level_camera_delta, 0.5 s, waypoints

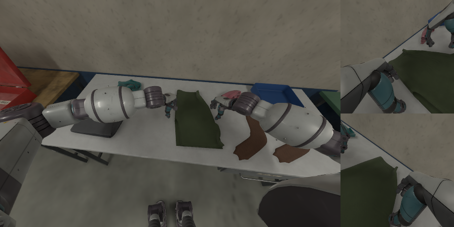R 297 609 446, -6 100 0, -5 -1 100, 67, tips 21 15 154, 30 102 154, 6 102 155. L 5 579 440, 7 100 -1, -35 1 -94, 70, tips 21 -13 153, 30 -103 154, 6 -103 154. Base. Head -6 54. Camera 1486, 0 81 58, 100 0 0

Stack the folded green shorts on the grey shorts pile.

R472521495500500502503t500498500i500502500m500501500 L545541512500488498501t500500500i500500500m500500500 B500500500 E501500
